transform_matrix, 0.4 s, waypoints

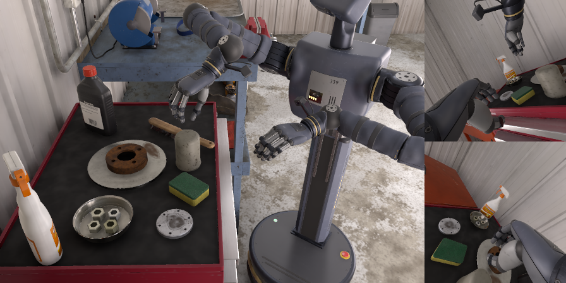R 597 -215 333, 24 -12 -96, 92 -28 27, 24, tips 15 27 124, 21 65 126, 4 66 125, -12 66 122, -28 68 109. L 500 -17 235, 53 -40 -75, -74 21 -64, 40, tips 15 -20 124, 21 -74 125, 4 -75 125, -12 -75 122, -28 -77 109. Camera 1272 364 877, -66 -48 -58, -59 81 0
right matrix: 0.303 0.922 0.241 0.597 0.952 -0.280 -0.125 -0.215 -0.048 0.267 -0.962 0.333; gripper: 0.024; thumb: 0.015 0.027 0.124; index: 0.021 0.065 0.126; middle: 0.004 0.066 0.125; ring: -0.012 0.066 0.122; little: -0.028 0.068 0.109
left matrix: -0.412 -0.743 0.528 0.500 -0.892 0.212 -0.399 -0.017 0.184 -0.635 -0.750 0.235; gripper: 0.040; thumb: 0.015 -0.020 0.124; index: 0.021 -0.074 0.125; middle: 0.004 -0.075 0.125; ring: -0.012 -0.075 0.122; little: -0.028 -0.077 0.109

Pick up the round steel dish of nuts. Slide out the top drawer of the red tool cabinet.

right matrix: 0.461 0.813 0.355 0.715 0.887 -0.405 -0.222 -0.210 -0.037 0.417 -0.908 0.268; gripper: 0.023; thumb: 0.015 0.028 0.124
left matrix: -0.625 -0.433 0.649 0.474 -0.766 0.182 -0.616 -0.060 0.148 -0.883 -0.446 0.158; thumb: 0.015 -0.019 0.124; index: 0.021 -0.075 0.125
